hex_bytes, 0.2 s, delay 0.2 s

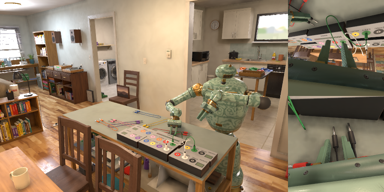R 213 740 1421, -24 56 -79, -95 2 30, 27. L 387 564 1311, -61 77 -16, 24 -1 -97, 27. Base. Camera 758, -1 28 96, 100 3 0

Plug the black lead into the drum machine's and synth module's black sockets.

7EF7FB804800800800C1F800800800800800800C1F800800800
